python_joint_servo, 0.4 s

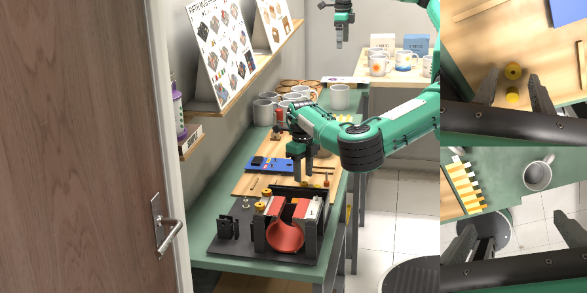R joints 137 64 -120 104 112 -98 37, 517 -397 306, 0 0 -100, 0 -100 0, 110. L joints 80 63 -89 119 82 -86 32, 493 300 51, 0 0 -100, -42 -91 0, 43. Torso joints 566. Base. Camera 69 1851 849, 38 -84 -39, -92 -38 -7
right.servo_j([2.391, 1.113, -2.101, 1.822, 1.952, -1.704, 0.641])
right.gripper.move(0.110)
left.servo_j([1.401, 1.092, -1.550, 2.070, 1.437, -1.494, 0.551])
left.gripper.move(0.043)
torso.move(0.566)
base.move(0.000, 0.000, 0.000)

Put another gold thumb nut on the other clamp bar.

left.servo_j([1.401, 1.095, -1.549, 2.068, 1.438, -1.495, 0.546])
